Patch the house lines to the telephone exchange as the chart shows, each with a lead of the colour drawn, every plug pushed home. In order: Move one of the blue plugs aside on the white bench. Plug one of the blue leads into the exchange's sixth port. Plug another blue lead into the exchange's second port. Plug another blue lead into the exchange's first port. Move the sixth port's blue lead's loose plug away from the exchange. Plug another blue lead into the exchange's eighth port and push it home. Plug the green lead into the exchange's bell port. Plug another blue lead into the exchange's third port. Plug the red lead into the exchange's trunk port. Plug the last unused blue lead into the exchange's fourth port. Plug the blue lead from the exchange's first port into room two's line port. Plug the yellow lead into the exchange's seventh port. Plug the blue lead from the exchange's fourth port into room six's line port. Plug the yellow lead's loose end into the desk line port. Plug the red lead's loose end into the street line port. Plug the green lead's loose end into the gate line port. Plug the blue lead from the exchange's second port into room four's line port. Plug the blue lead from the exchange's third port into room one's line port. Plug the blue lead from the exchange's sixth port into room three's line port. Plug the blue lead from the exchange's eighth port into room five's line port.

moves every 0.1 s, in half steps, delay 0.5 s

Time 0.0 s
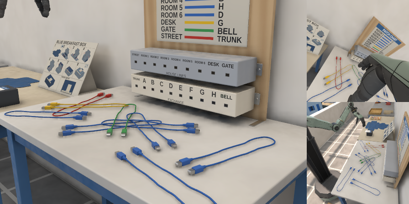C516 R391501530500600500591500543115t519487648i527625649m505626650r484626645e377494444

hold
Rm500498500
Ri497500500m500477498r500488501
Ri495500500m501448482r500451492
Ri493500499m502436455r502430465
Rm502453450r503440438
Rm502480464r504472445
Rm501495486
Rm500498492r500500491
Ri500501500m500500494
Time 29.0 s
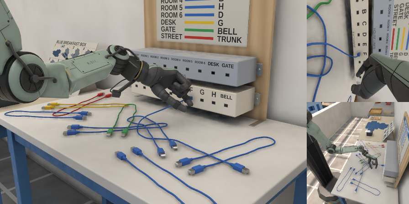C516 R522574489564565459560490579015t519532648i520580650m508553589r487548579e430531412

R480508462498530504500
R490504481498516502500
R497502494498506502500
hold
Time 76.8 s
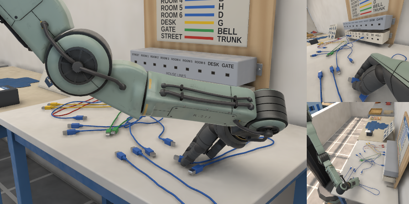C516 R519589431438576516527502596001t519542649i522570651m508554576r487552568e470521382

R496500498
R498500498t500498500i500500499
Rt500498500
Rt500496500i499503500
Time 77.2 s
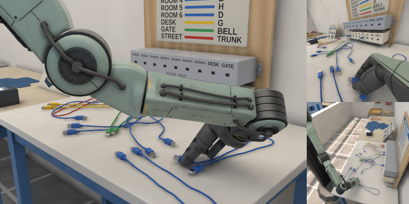C516 R519589431438577516527502596002t519542649i522571651m508554576r487552568e469521382

Rt500495500i499504500
Ri500503500
Rt500502500i500495499m500499514r500496512
R500504502t500505500i501493499
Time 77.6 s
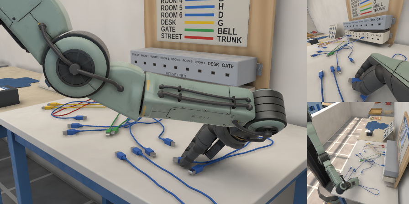C516 R519589431437576516527502596004t520540649i522573651m508554576r487552568e469522381

R500506504r500498510
R500506504t499502500i500499500
Rt499508498i501494498m500500499r500501499
Rt499513496i501489496m500499496r500500496
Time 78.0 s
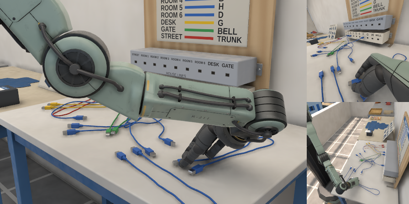C516 R519589431437576516527502596010t520536649i521576651m508554576r487552568e469522381

Rt499517495i502486495
Rm500500496r500500496
Rm500500496r500500497
R498490500m500500496r500500497
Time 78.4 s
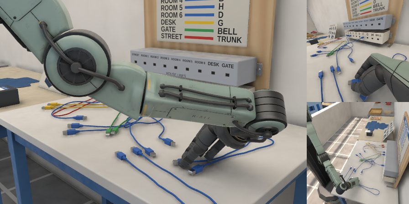C516 R519589431437576516527502596006t521537649i522571650m508553590r487548580e469521382

R498470500500500500500t498515495m500500496r500500497
R500454500500502500500t499513496i502489497m500500496r500501497
R500446502500504500500t499511496i501491497m500500496r500501497
R503444508500510502500t500512496i502488496m500500496r500501497
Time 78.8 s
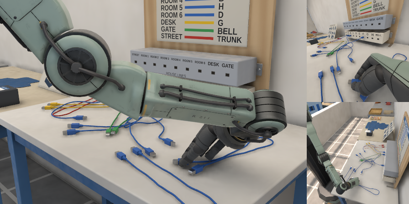C516 R519589431437576516527502596002t522539649i522569649m508552586r487548576e469521382

R505446513500514502500t500514496i502486496m500501497
R506442521500522502500i502486495m500501498r500501498
R505434531502534502500t500515495r500502499
R506428539502542500500m500501499
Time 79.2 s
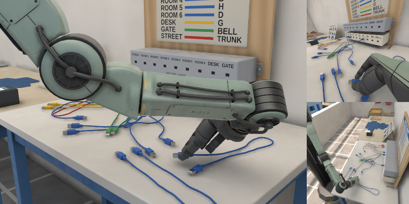C516 R519583431438577516528502596002t520540648i522570650m508553581r487549572e466523381

R506426543500548500500
R507424545500550502500
R509428549500554502500
R509430553500558500500
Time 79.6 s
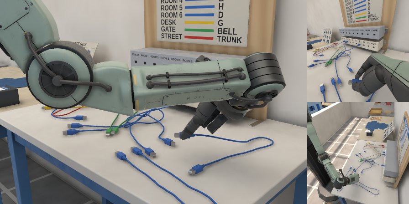C516 R520569435441576525542503591003t520540649i522569650m508553576r487550568e458528381

R506438557502560500500
R506450557502560500500
R506462557500560500500
R506474555500556498500
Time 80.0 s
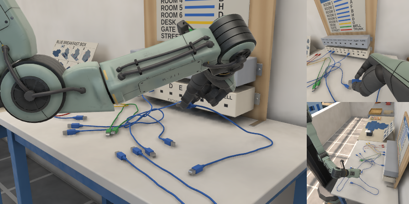C516 R522552445453577544572504569003t520540648i522569650m508554576r487552568e447533382

R505484551500552498500
R505490551500550500500
R505498551500550500500
R507504553500550498500
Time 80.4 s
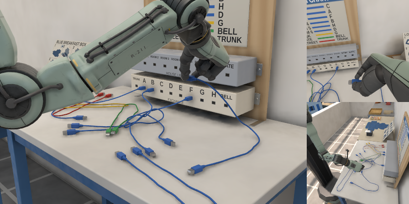C516 R524541457474576559593504536003t520540648i522569650m508554576r487552568e439536384

R506512555500552500500
R506522557498554500500
R506530559498556500500
R506536557500552500500
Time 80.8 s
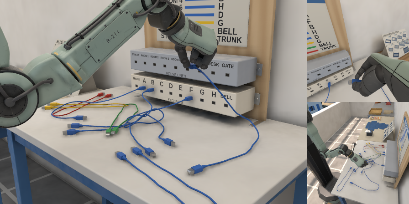C516 R527536470502576565600504491003t520540648i522569650m508554576r487552568e433536391

R505542551500546500500t501515496
R505544547498542500500
R506542543498538500500
R506540535500534500500
